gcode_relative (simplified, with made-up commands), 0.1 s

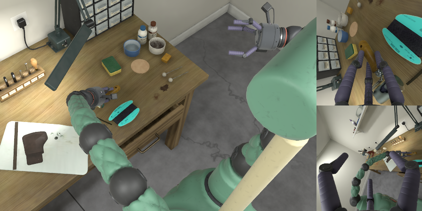R 332 -345 756, 74 67 -7, 60 -70 -40, 102. L 700 -142 226, 14 -78 -62, -91 15 -39, 31. Camera -45 432 1525, 35 -44 -83, -69 -72 9

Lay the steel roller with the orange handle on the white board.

T2 G91 G1 X-2.3 Y8.0 Z-0.1 A0.2 B0.1 C1.0 S0.0
